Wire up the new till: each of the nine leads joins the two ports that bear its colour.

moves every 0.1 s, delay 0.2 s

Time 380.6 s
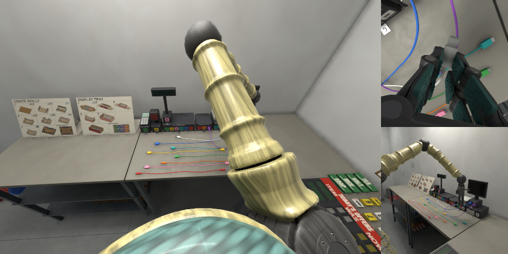C542 R598654421503600503576500435015e515520372 E473542

R528505492500489499500
R518500502500490499500
R514493514500490500500e512503504
R515491527500488500500
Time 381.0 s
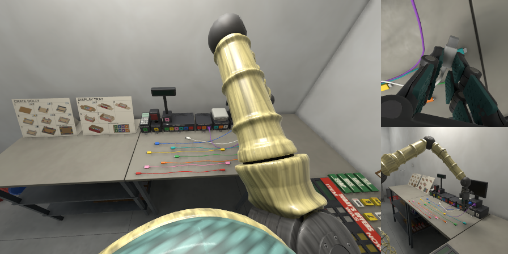C542 R611656418502600504587500451015e530517374 E473542

R518494533500485500500
R517503531500486500500
R513514523501487500500
R506530513501485500500e520519509
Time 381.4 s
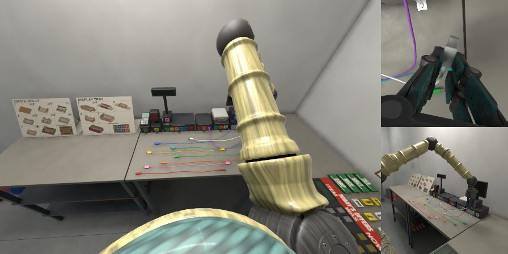C542 R619654431501600503595500470015e538522378 E473542

R501542506501483499500e520522510
R499546506501483499500e521525511
R499542510501484500500e519525510
R499532510501490500500
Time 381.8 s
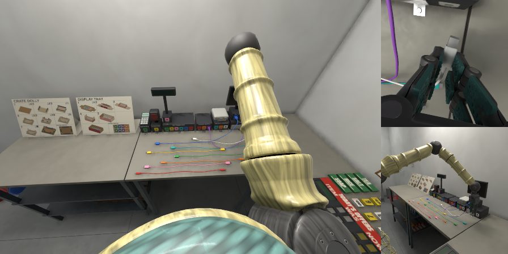C542 R621668435501600504600500491015e545529381 E473542

R498520508500495500500
R498507504
hold
R499498499
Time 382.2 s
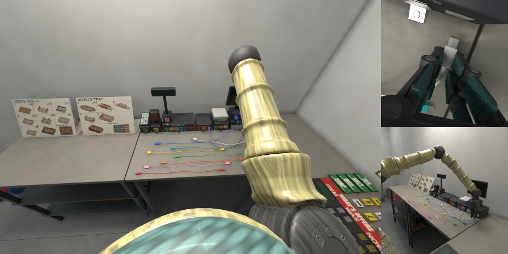C542 R620681439500600504600500505015e550539384 E473542

hold
R500500501
R499500504
R498499508
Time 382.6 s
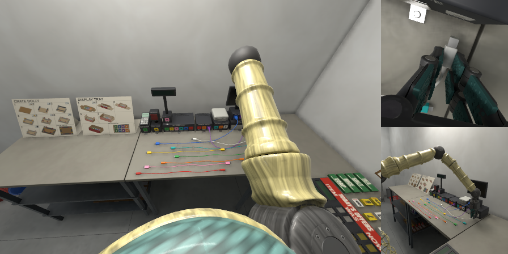C542 R621681439500600504600500505015e551539385 E473542

R498499509
R499499509
R499499508501500500500
R499499506
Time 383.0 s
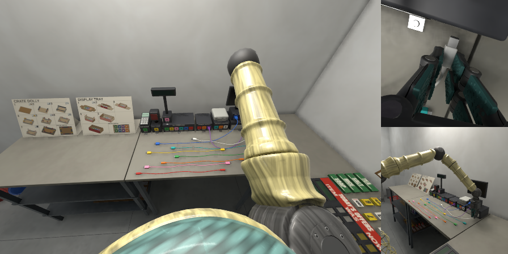C542 R620681443500600504600500505015e551541385 E473542

R499499506
R499499507
R500499509
R500499511
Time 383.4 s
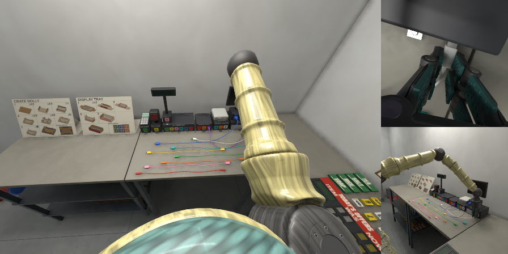C542 R620681446500600504600500505015e551543386 E473542

R500499511
R500499512e497506502
R500499512
R500499510
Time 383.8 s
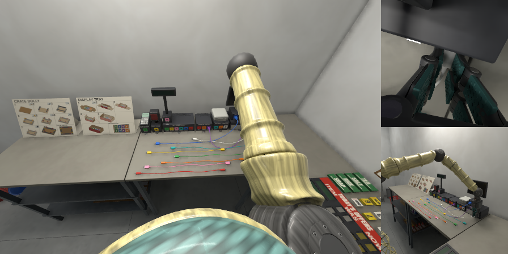C542 R620681448499600502600500505015e551545387 E473542

R500499504
R500499498
R500499496
hold
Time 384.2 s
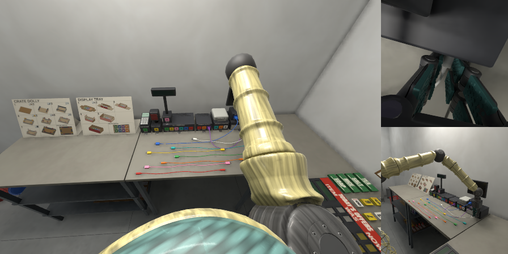C542 R620681448500600504600500505015e550545387 E473542

hold
R499498497499500500510
hold
hold
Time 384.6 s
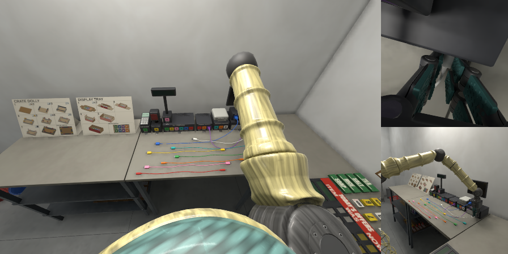C542 R620681448500600504600500504016e550544386 E473542

R500499499
R500496496
R500490489
R500477483501498500500
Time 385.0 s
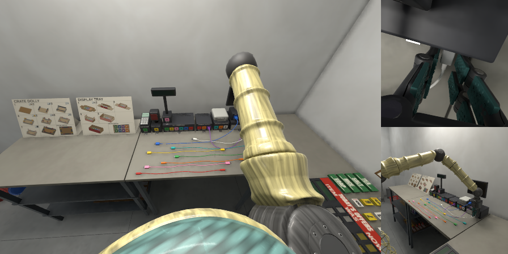C542 R620681447500600504600500504025e550544386 E473542

R501463478500496500500e497465488
R501453482500492500506e494461485
R499449491500488500500e495462484
R495455497499488500504e494469486
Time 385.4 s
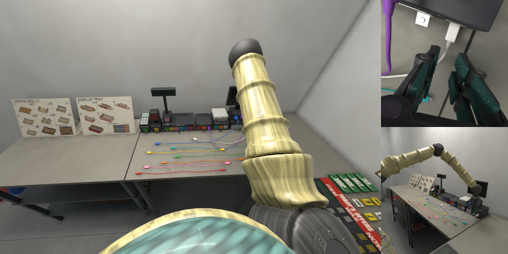C542 R620669440500600505600500509025e549533383 E473542

R488470497499489500500e490477489
R474484497499489500504
R458493495499487500500
R447497493500485500504e472483489
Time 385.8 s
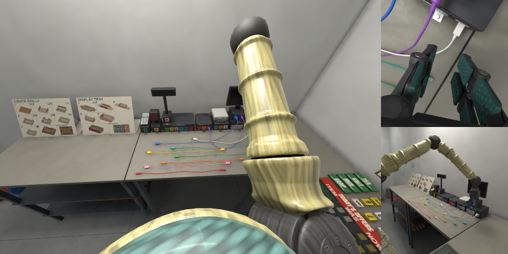C542 R616653438499600505596500527036e547519377 E473542

R441499491500484500500e468484488
R439500491500484500505e469485487
R439501491500483500500e471486487
R439506492499483500504
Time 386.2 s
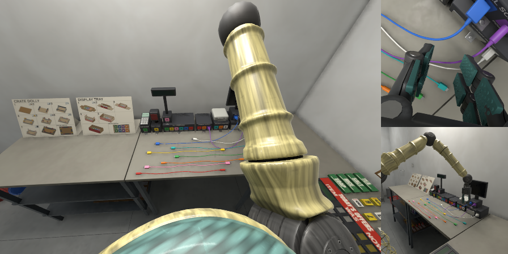C542 R590652435498600504586500551047e532509370 E473542

R439512492499483500500
R440516492500483501505e478498493
R442517492500483501500
R442517492500483500503
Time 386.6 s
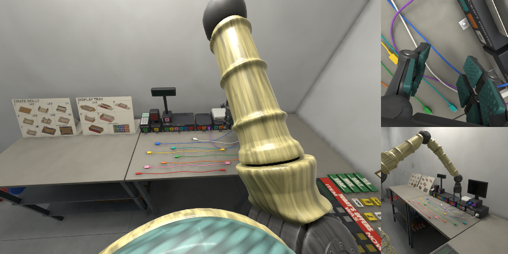C542 R566656431497600503572500569054e523507367 E473542

R441517491500483500500e477503495
R441517492500483501500e476506496
R441517492500483501500
R444517492500484501500
